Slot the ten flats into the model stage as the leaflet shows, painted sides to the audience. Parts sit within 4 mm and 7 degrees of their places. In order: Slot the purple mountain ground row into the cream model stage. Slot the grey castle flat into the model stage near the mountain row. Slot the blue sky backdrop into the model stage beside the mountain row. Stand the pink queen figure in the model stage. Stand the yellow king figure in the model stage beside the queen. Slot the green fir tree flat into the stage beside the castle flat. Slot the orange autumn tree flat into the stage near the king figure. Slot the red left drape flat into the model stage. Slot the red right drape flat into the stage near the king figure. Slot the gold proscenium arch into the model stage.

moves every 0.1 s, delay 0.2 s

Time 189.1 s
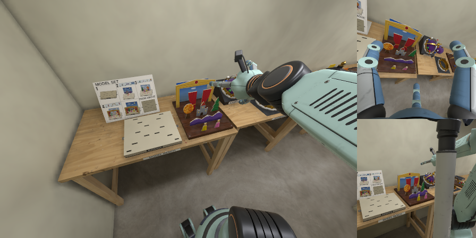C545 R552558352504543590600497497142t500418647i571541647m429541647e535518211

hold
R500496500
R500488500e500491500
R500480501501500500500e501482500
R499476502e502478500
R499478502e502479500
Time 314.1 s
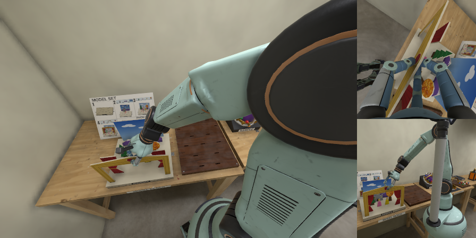C545 R451624310448585490481500598006t500488646i507508646m492508645e531512272

Rt500497501m495501502
Ri504500501
hold
Rm499500500
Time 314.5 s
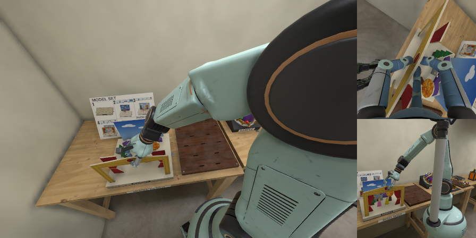C545 R451624310448585490481500598017t500483646i513509646m487509646e531512272

Rm499500500
hold
hold
hold
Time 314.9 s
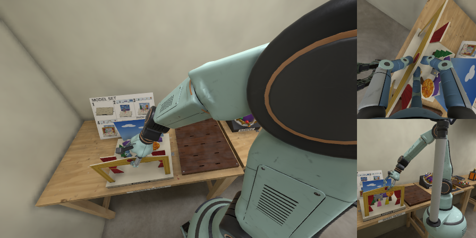C545 R451624310448585490481500598018t500483647i514509646m486509647e531512272

hold
hold
hold
hold
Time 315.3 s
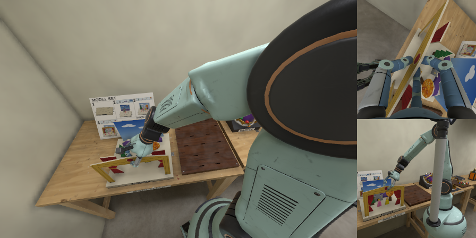C545 R451624310448585490481500598018t500483647i514509646m486509647e531512272

hold
hold
hold
hold
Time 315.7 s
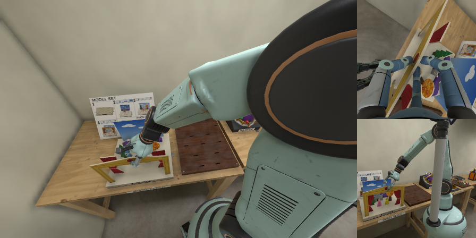C545 R451624310448585490481500598018t500483647i514509646m486509647e531512272

hold
hold
hold
hold
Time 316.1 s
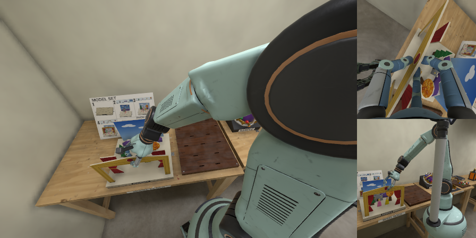C545 R451624310448585490481500598018t500483647i514509647m486509647e531512272

hold
hold
hold
hold
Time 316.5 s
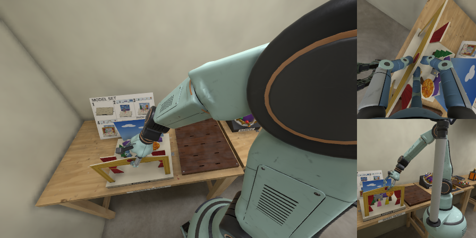C545 R451624310448585490481500598018t500483647i514509647m486509647e531512272

hold
hold
hold
hold
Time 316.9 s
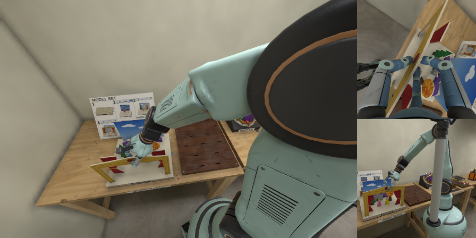C545 R451624310448585490481500598018t500483647i514509647m486509647e531512272

hold
hold
hold
hold
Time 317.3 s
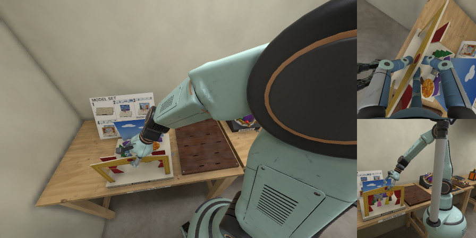C545 R451624310448585490481500598018t500483647i514509647m486509647e531512272

hold
hold
hold
hold
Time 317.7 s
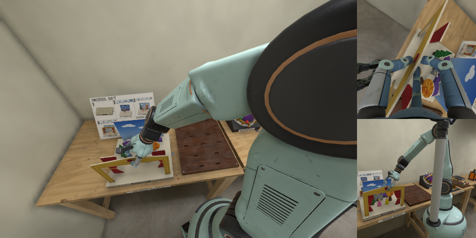C545 R451624310448585490481500598018t500483647i514509647m486509647e531512272

hold
hold
hold
hold
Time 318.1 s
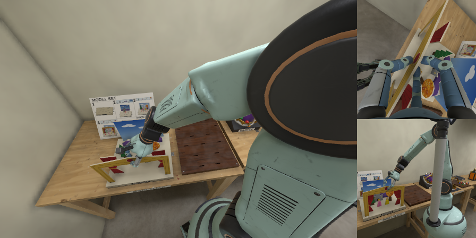C545 R451624310448585490481500598018t500483647i514509647m486509647e531512272

hold
hold
hold
hold
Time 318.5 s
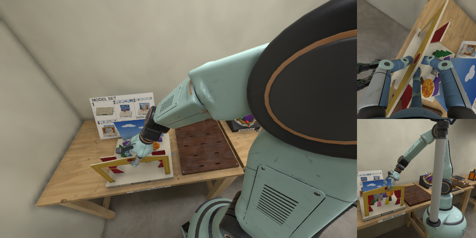C545 R451624310448585490481500598018t500483647i514509647m486509647e531512272

hold
hold
hold
hold
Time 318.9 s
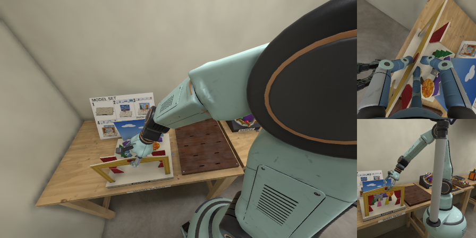C545 R451624310448585490481500598018t500483647i514509647m486509647e531512272

hold
hold
hold
hold
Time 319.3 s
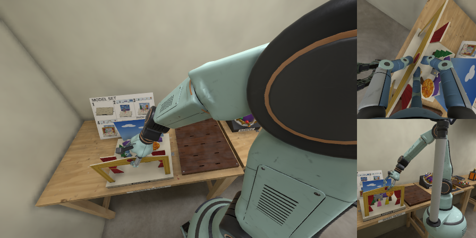C545 R451624310448585490481500598018t500483647i514509647m486509647e531512272

hold
hold
hold
hold
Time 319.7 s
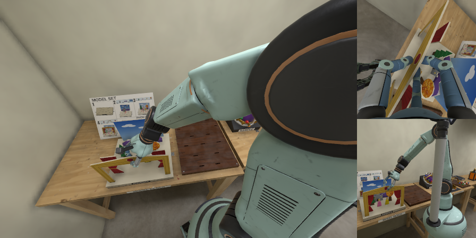C545 R451624310448585490481500598018t500483647i514509647m486509647e531512272

hold
hold
hold
hold
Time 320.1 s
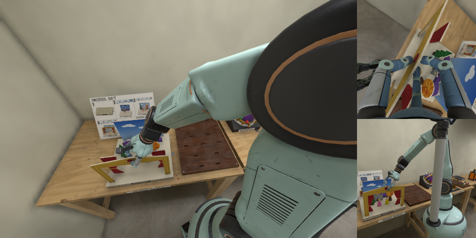C545 R451624310448585490481500598018t500483647i514509647m486509647e531512272

hold
hold
hold
hold
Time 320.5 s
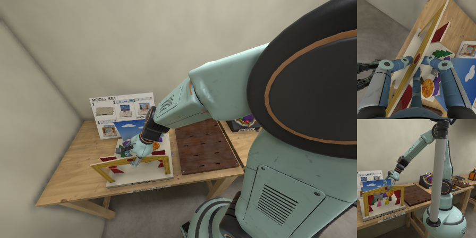C545 R451624310448585490481500598018t500483647i514509647m486509647e531512272

hold
hold
hold
hold
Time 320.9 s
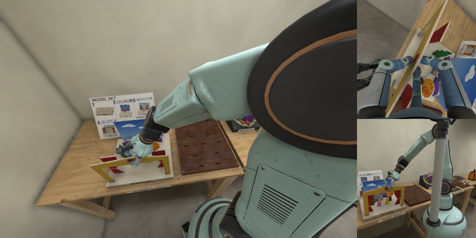C545 R451624310448585490481500598018t500483647i514509647m486509647e531512272

hold
hold
hold
hold
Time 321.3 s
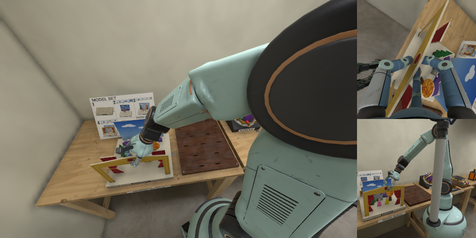C545 R451624310448585490481500598018t500483647i514509647m486509647e531512272

hold
hold
hold
hold
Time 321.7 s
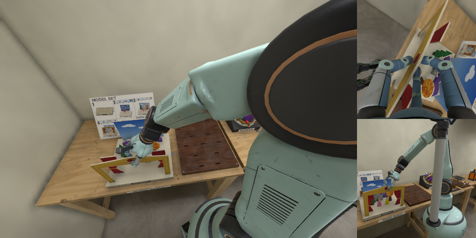C545 R451624310448585490481500598018t500483647i514509647m486509647e531512272

hold
hold
hold
hold
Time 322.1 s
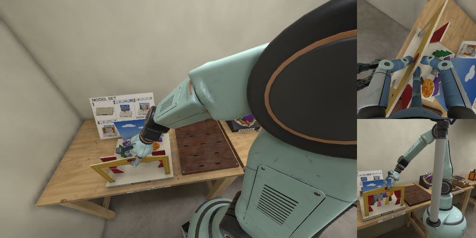C545 R451624310448585490481500598018t500483647i514509647m486509647e531512272

hold
hold
hold
hold
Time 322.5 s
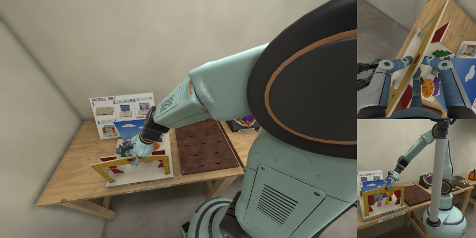C545 R451624310448585490481500598018t500483647i514509647m486509647e531512272

hold
hold
hold
hold
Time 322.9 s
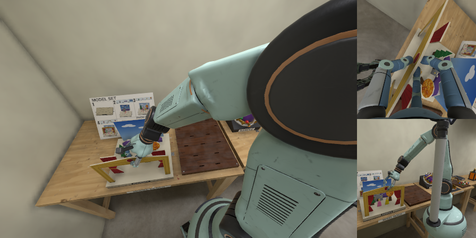C545 R451624310448585490481500598018t500483647i514509647m486509647e531512272

hold
hold
hold
hold
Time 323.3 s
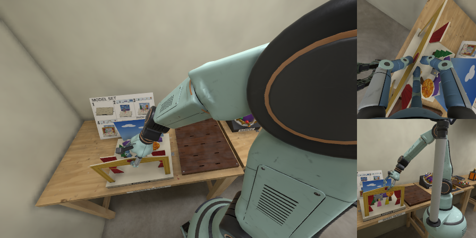C545 R451624310448585490481500598018t500483647i514509647m486509647e531512272

hold
hold
hold
hold
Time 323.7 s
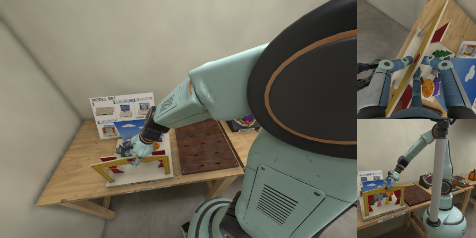C545 R451624310448585490481500598018t500483647i514509647m486509647e531512272

hold
hold
hold
hold
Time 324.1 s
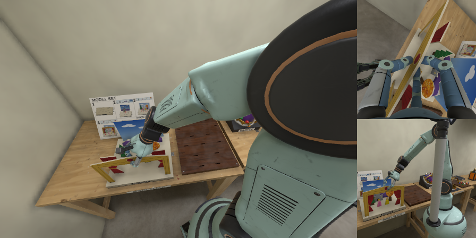C545 R451624310448585490481500598018t500483647i514509647m486509647e531512272

hold
hold
hold
hold
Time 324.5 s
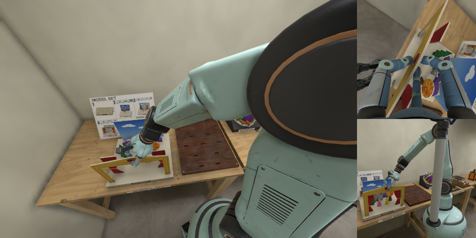C545 R451624310448585490481500598018t500483647i514509647m486509647e531512272

hold
hold
hold
hold
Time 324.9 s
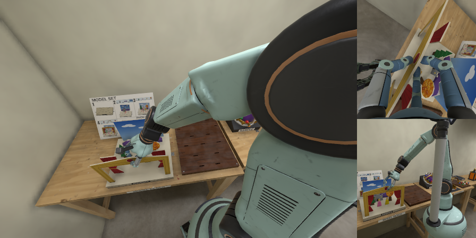C545 R451624310448585490481500598018t500483647i514509647m486509647e531512272

hold
hold
hold
hold
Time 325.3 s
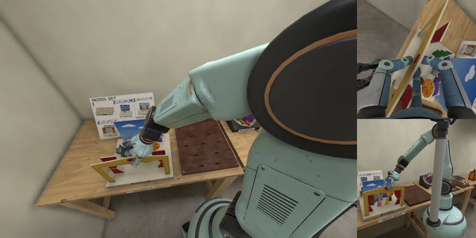C545 R451624310448585490481500598018t500483647i514509647m486509647e531512272

hold
hold
hold
hold
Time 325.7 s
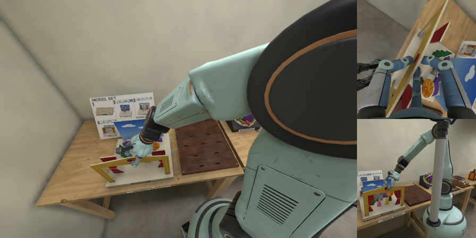C545 R451624310448585490481500598018t500483647i514509647m486509647e531512272

hold
hold
hold
hold
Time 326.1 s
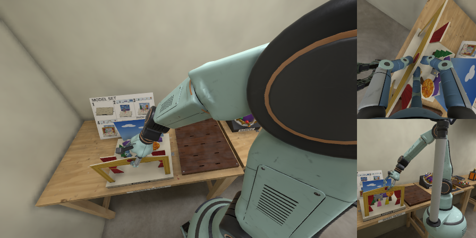C545 R451624310448585490481500598018t500483647i514509647m486509647e531512272

hold
hold
hold
hold
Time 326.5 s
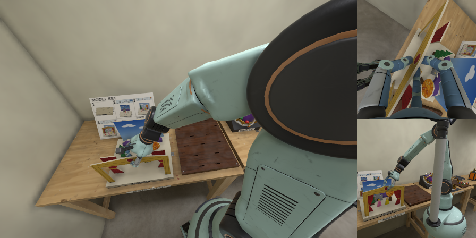C545 R451624310448585490481500598018t500483647i514509647m486509647e531512272

hold
hold
hold
hold
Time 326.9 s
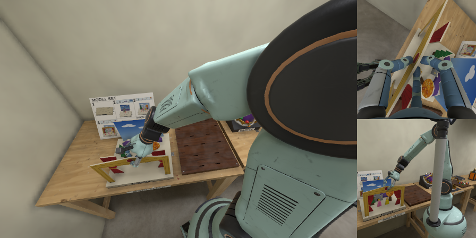C545 R451624310448585490481500598018t500483647i514509647m486509647e531512272

hold
hold
Rt500496500i504501500m497502500
Rt500485500i514507500m486507500
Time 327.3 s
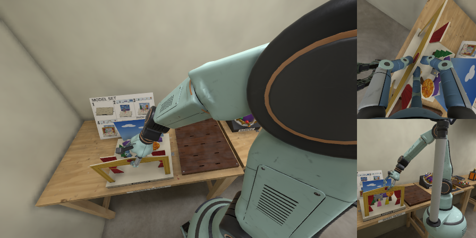C545 R451624310448585490481500598018t500483647i514509647m486509647e531512272

Rt500480500i517510500m482510500
Rt500485500i514508500m486508500
hold
hold
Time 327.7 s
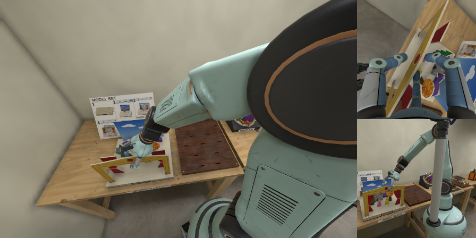C545 R451624310448585490481500598053t500464647i529517647m470517647e531512272

hold
hold
R500499501
hold
R500498501
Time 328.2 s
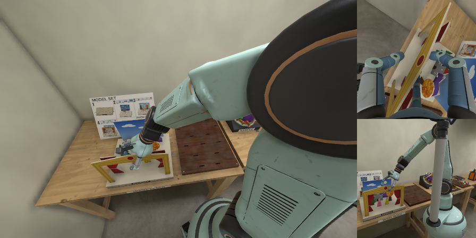C545 R451623310448585490481500598059t500462647i533519647m468519647e531512272

R500491501
R500482500
R501470500
R504460501
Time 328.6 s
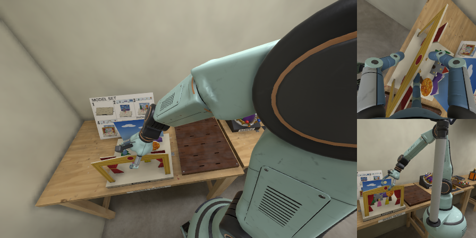C545 R451619310448585490481500598059t500462647i533519647m468519647e533512270

R514460504
R526467507
R537477512
R545486514
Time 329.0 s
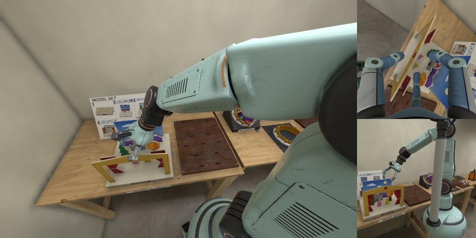C545 R457603312448585490481500598059t500462647i533519647m468519647e542510261

R549489515
R550490515
R550490515
R548491515500499499500
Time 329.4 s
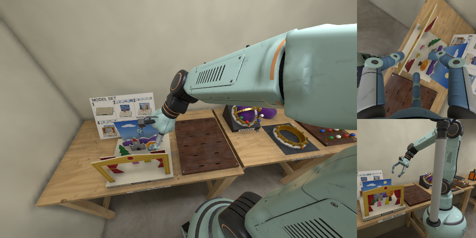C545 R478597319447584490481500598059t500462647i533519647m468519647e546510253

R539493513
R529495510
R516497505
R506499502
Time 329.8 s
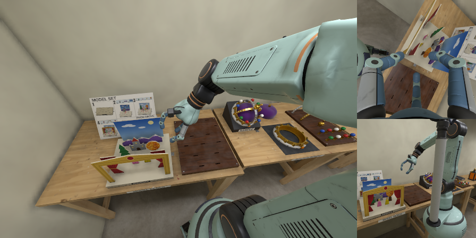C545 R495593324447584489481500598059t500462647i533519647m468519647e544510250

hold
hold
R496491499t500504500i497498500m503498500
R491484497t500512500i489494500m510494500
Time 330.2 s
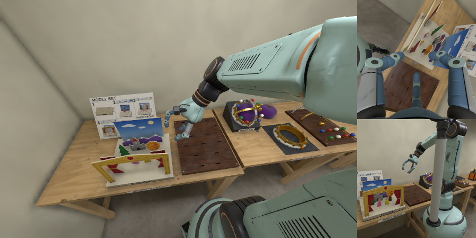C545 R497593324448585489480500598059t500462647i533519647m468519647e544510251

R480489494501501500500t500512500m510494500
R468498490t500505500i495498500m504497500
R459505488500501501500t500507498i491495497m509495497
R453510487t500504500i496498500m504498500
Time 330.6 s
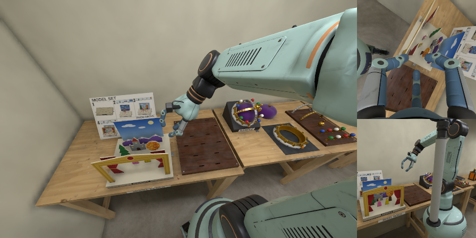C545 R488589322448585491481500598038t500474647i523514647m476514647e546510249

R451514487500501501500t500508497i491495496m509495496
R451518487501502501500t500500501i500500501m500500501
R454523488t500506498i493496497m507496497
R457526490500502502500t500497501i504502502m497502502
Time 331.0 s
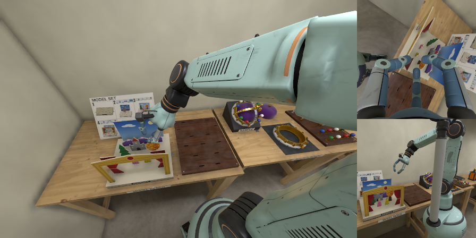C545 R467595316448585492483499599023t500480645i516510644m483510644e546510255

R465525492t500497501i503502502
R474524494
R486521497i502501501m498501501
R496519499
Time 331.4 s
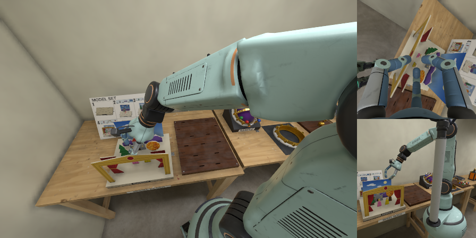C545 R452605313447584493485499599028t500478646i519511646m481511646e539510264

R500513500
R500506501
R500502500
hold
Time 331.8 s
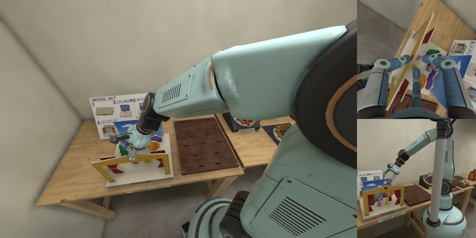C545 R450611312446584493485498599029t500477646i520512647m480511646e537511266

hold
hold
R501510500500501500500t500505500i496497500m504498500
R501519500
R500522500t500505500i495497500m504497500
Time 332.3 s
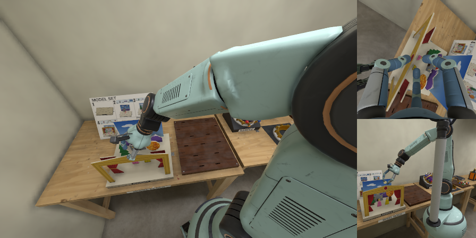C545 R451613312446584493485498599028t500478647i519511647m481511647e536511267

R500521500t500505500i495497500m504497500
R501516500t500505500i495497500m504497500
R500511500t500505500i495497500m505498500
R500506500t500505500i495497500m505498500
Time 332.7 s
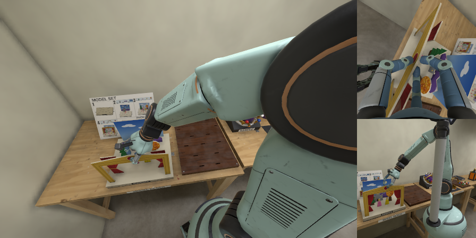C545 R451622312446584493486499599014t500485647i513507647m486508647e532512271

R500503500t500501500i495497500m505497500
Rt500499500i494496499m505497500
R500501500i494496499m501499500
Rt500511495i489493493m510494494
